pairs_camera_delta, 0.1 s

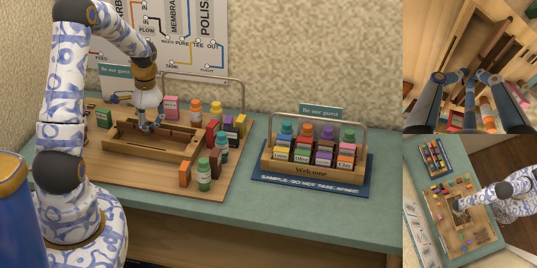R -155 -19 1775, 0 79 62, 30 -59 75, 1, tips 0 -12 146, 4 4 146, -6 4 144. Base. Camera 1091, -3 -81 -58

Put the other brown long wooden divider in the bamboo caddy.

position x=+0 y=+1 z=+1 rotation rx=-0.3 ry=+0.6 rz=-0.8 grip=+20 thumb thumb_x=+0 thumb_y=+22 thumb_z=-13 index index_x=-25 index_y=-16 index_z=-22 middle middle_x=+24 middle_y=-14 middle_z=-19
